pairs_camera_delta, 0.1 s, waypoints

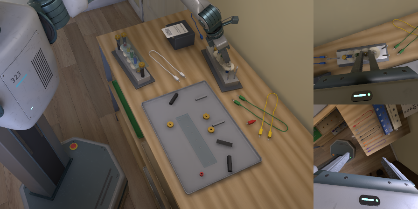R -301 306 480, 2 59 81, -26 78 -57, 128. L 307 -209 1278, 43 45 78, 24 78 -58, 20. Base. Camera 1789, -2 -59 -80

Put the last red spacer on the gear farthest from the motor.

R: position x=+0 y=+0 z=+0 rotation rx=+0.0 ry=+0.0 rz=+0.0 | L: position x=-2 y=-18 z=-32 rotation rx=-0.2 ry=+0.1 rz=-0.4 | base forward=+0 left=+0 turn_left=+0.0
